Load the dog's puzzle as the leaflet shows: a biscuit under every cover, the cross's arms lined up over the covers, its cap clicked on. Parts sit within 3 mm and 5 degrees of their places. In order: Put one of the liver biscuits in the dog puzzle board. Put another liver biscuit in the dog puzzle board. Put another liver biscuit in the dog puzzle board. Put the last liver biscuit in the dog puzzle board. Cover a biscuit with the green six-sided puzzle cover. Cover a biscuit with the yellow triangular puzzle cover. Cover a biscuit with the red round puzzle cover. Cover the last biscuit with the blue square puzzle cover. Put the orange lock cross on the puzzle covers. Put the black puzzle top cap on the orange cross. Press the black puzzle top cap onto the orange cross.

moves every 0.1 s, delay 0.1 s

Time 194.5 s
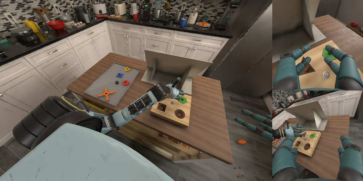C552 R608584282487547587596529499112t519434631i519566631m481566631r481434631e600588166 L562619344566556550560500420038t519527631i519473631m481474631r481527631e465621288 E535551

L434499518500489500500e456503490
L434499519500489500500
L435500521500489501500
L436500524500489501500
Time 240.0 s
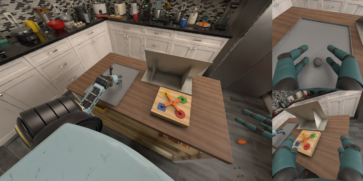C552 R608584282487547587596529499112t519434631i519566631m481566631r481434631e601588166 L459633388513559580599500484048t519532631i519468631m481468631r481532631e421615275 E535551

L500513499
hold
hold
L499500499
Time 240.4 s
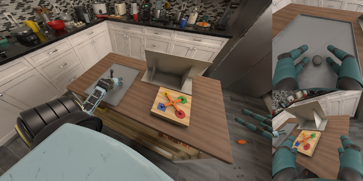C552 R608584282487547587596529499112t519434631i519566631m481566631r481434631e601588166 L460639388513558580599499484048t519532631i519468631m481468631r481532631e423616274 E535551

hold
Lt500494500i500506500m500506500r500494500
Lt500488500i500512500m500512500r500488500
Lt500488500i500512500
Lt500497499i500503499m500503499r500497499
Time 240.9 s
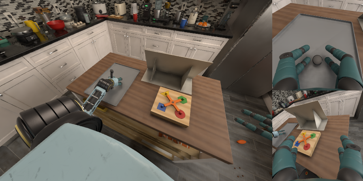C552 R608584282487547587596529499112t519434631i519566631m481566631r481434631e601588166 L460639388513558580599499484034t519525631i519474631m481475631r481525631e423616274 E535551

Lt500493498i500510498m500510498r500490498
Lt500497500i500503500m500502500r500498500
Lt500492499i500510498m500510498r500490498
Lt500490497i500514495m500516495r500484495
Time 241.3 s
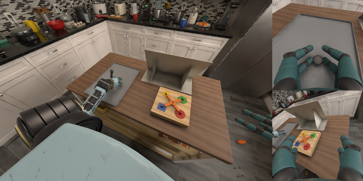C552 R608584282487547587596529499112t519434631i519566631m481566631r481434631e601588166 L460639388513558580599499484020t519518631i519482630m481479631r481521631e423616274 E535551

L499498500t500490496i500515494m500518494r500482494
L500487499t500505501i500495502m500501500r500499500e495496504
L503475498500501500500m500501501r500499501
L515468490500503500500
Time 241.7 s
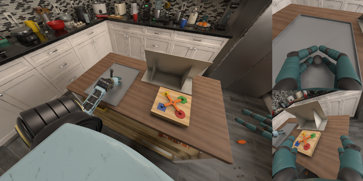C552 R608584282487547587596529499112t519434631i519566631m481566631r481434631e601588166 L460637388513558580599499484006t519513629i519490628m481480631r481520631e422616274 E535551

L530468483500505500500
L545473475500506500500r500497500e508505503
L553479471500508500500m500503499r500496499e512506503
L557483468500509500500e515507503
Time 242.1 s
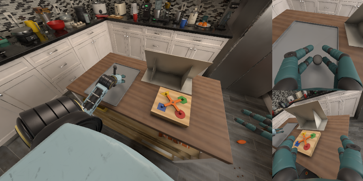C552 R608584282487547587596529499112t519434631i519566631m481566631r481434631e601588166 L471626382517558579598500479021t519519631i519482631m481479632r481521632e423616275 E535551

L559485467500509500500m500504499r500496499e518508504
L559486467500509500500r500496499e520508506
L559487467500509500500e523508508
L559488467500509499500m500505498r500495498e526508508
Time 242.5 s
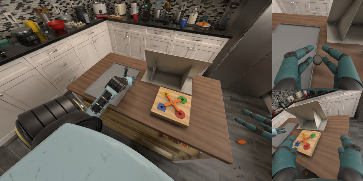C552 R608584282487547587596529498112t519434631i519566631m481566631r481434631e601588166 L492621371525558577595501469021t519519631i519482631m481480632r481520632e428619277 E535551

L559490467500509499500e528508508
L559491467500510499500
L559493467500510500500r500495498
L560495467499510500500m500506498e535506505
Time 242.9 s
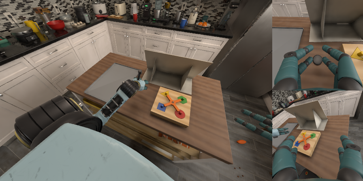C552 R608584282487547587596529498112t519434631i519566631m481566631r481434631e600588166 L513618359533558574591500459021t519519631i519482631m481480631r481520631e438622279 E535551

L560496467499510500500r500494498e536504505
L559498467500510499500m500506499e535503503
L559499466500510499500m500506499e535502501
L559501466500509499500r500493499e536500500
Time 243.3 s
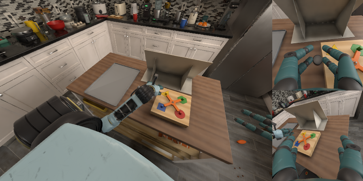C552 R608584282487547587596529498112t519434631i519566631m481566631r481434631e600588166 L534617348541559570586501449021t519519631i519482631m481480631r481520631e451623281 E535551

L558501467500509499500
L555504469500509499500m500507498
L549507472499509499500
L535512480r500493498
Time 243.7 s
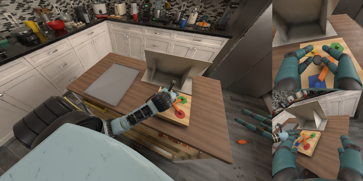C552 R608584282487547587596529498112t519434631i519566631m481566631r481434631e600588166 L555618337548558566581501441021t519519631i519482631m481480631r481520632e463623281 E535551

L519515488499504500500m500508498
L507512495e499500501
Lr500492497
hold
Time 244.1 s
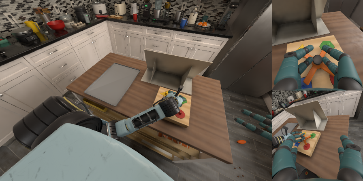C552 R608584282487547587596529499112t519434631i519566631m481566631r481434631e600588166 L562622332550559563578501437021t519519631i519482631m481480631r481520632e468622279 E535551

hold
Lm500509497
hold
Lr500492497
L498500500m500509497
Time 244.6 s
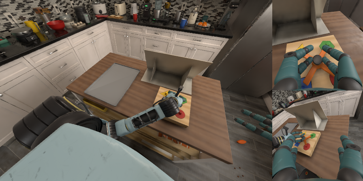C552 R608584282487547587596529499112t519434631i519566631m481566631r481434631e600588166 L562622332551559563578500437021t519519631i519482631m481480631r481520631e467622280 E535551

Lr500491497
L498500500m500509497
L498499500
hold
Lm500510497r500490497
hold
L499502500
L499507499501500499500
